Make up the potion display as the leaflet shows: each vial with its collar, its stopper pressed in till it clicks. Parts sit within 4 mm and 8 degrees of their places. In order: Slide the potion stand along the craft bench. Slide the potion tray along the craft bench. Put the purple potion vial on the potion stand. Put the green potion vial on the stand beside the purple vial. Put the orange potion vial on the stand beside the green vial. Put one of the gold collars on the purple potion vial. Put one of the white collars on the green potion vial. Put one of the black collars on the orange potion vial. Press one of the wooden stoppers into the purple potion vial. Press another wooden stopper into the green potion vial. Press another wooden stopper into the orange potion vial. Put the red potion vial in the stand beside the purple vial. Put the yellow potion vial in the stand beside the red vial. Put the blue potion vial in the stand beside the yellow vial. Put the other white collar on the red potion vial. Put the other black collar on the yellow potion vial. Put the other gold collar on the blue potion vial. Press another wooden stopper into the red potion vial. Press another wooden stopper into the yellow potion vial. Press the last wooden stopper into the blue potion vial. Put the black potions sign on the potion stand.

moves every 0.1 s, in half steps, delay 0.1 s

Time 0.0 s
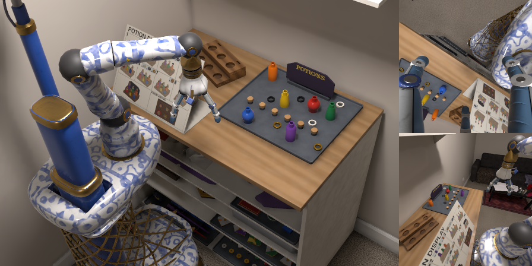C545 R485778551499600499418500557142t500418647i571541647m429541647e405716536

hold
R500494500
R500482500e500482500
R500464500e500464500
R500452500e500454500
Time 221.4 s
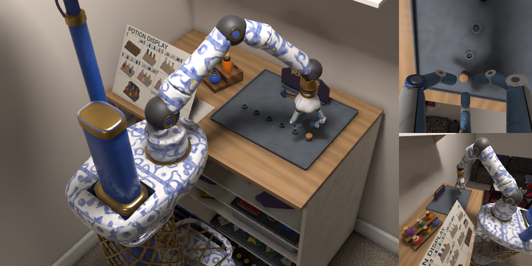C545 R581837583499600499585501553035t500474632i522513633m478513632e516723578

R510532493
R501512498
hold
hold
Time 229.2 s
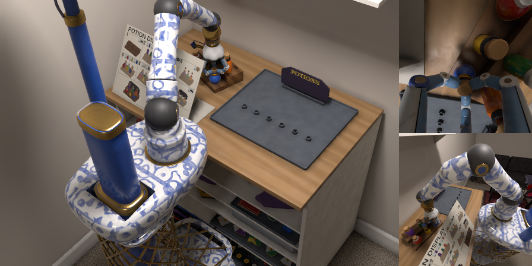C545 R499837668500600501585500553018t500482628i513509628m486509628e466723614

hold
hold
hold
hold
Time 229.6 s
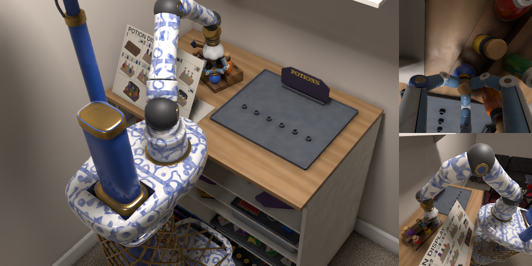C545 R500837668500600500585500553018t500481630i513508630m486509630e466723613

hold
R501500498t500509496i489493493m511493493
R501496498t500502499i497498499m503498499
R500496500t500499500i500500499m500500499
R500496500t500499499i500500499m499500499
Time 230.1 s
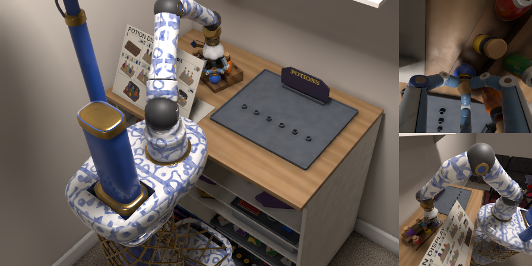C545 R500836668500600500585500553019t500481631i514509631m485509630e466723613

R500496500t500499499i501501499m499501499
R500494500t500498499i501501499m499501499
R498484499t500493502i508504501m494503501
R501468498t500490502i511506501m491504501
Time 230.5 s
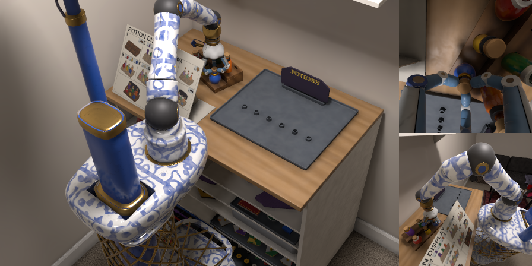C545 R500836668500600500584500553024t500478630i515510630m483511630e466722613

R515442493t500494502i509504502m492504502
R533420489500498500500
R557422482498494499500
R582438475498492499500
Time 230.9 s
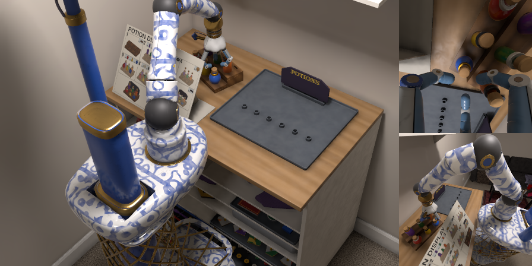C545 R503824667500600500584500554043t500470632i525514632m475515632e466717608

R597458471498490499500m499500501
R597472471500490500500
R562486483
R522496493
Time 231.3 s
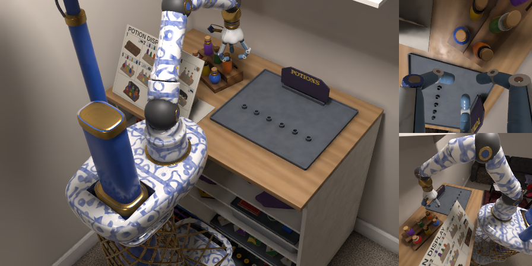C545 R522814662500600500580500560043t500471632i525514632m474515633e475715604

Rt500499500
hold
hold
hold
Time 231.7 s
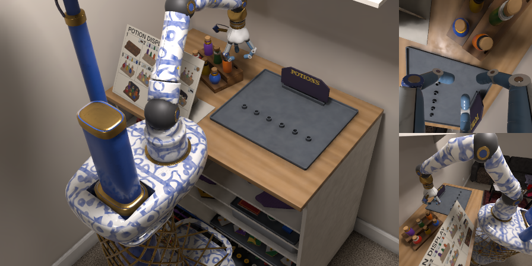C545 R524813661500600500580500560044t500470632i525514632m474515633e477715604

hold
R497500500
hold
R500500500
hold
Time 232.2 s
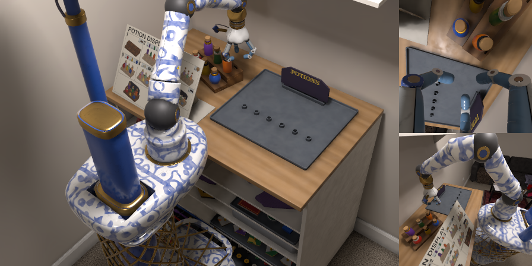C545 R524813661500600500580500560044t500470632i525514632m474515633e476715604

hold
Rt500498502i502502503m499501502
Rt500488510i512507511m489507510
Rt500473515i528516516m473516515
Rt500456512i537521512m464521512
Rt500464505i532519504m468519504
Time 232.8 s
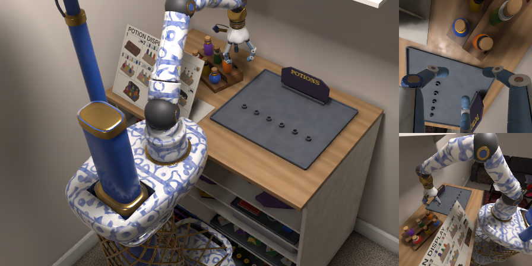C545 R524813661500600500580500560085t500451646i544526647m456526646e476715604

Rt500477499i520512498m480512499
Rt500490498
hold
hold
